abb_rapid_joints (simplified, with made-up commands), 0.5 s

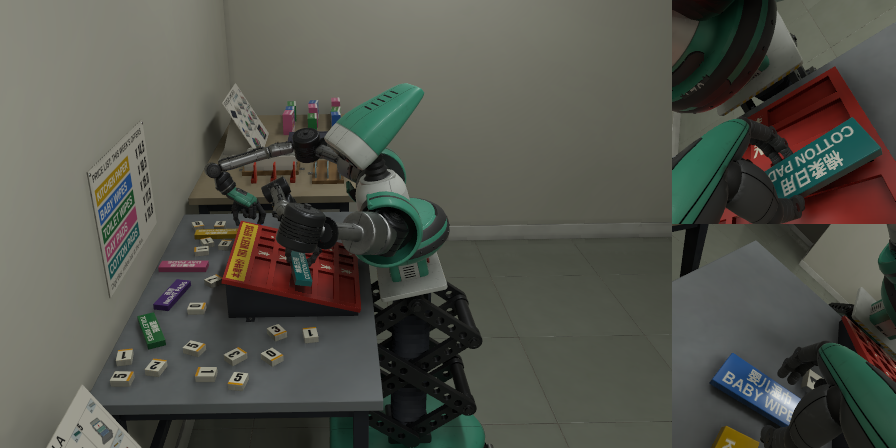R joints 117 46 -115 71 119 -113 -157, 499 -338 57, 1 1 -100, -100 2 -1, 57, tips 15 11 124, 23 83 125, 6 83 125, -10 41 66, -22 39 60. L joints 131 45 -104 129 134 -80 -92, 301 82 123, 24 0 -97, 95 20 24, 41, tips 15 -18 124, 24 -74 126, 6 -74 125, -10 -43 56, -22 -42 51. Torso joints 173. Base. Camera 196 1740 967, 0 -91 -41, -100 1 -2
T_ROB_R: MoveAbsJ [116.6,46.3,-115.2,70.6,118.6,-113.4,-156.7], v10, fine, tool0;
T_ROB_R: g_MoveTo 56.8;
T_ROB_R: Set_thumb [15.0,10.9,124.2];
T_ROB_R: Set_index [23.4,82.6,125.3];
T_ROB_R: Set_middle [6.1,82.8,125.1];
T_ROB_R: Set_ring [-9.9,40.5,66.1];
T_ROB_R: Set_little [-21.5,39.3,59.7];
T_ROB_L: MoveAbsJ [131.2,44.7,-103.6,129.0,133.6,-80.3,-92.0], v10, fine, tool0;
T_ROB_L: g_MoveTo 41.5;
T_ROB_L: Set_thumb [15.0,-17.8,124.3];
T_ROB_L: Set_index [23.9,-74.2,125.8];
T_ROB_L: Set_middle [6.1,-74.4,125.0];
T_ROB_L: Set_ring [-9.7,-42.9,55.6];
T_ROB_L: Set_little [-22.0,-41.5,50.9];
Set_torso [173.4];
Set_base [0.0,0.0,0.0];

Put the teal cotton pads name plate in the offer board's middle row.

T_ROB_R: MoveAbsJ [116.7,46.4,-115.1,70.7,118.6,-113.5,-156.6], v10, fine, tool0;
T_ROB_R: g_MoveTo 57.2;
T_ROB_R: Set_thumb [15.2,10.7,124.1];
T_ROB_R: Set_index [23.4,82.8,125.3];
T_ROB_R: Set_middle [6.0,83.0,125.0];
T_ROB_R: Set_ring [-10.0,40.4,65.3];
T_ROB_R: Set_little [-20.9,39.3,58.9];
T_ROB_L: MoveAbsJ [128.5,38.5,-103.4,129.9,130.6,-81.8,-96.6], v60, fine, tool0;
T_ROB_L: g_MoveTo 26.0;
T_ROB_L: Set_thumb [15.9,-29.8,122.3];
T_ROB_L: Set_index [23.3,-68.1,124.8];
T_ROB_L: Set_middle [6.0,-69.2,123.8];
T_ROB_L: Set_ring [-9.9,-42.2,56.0];
T_ROB_L: Set_little [-21.4,-40.7,51.6];
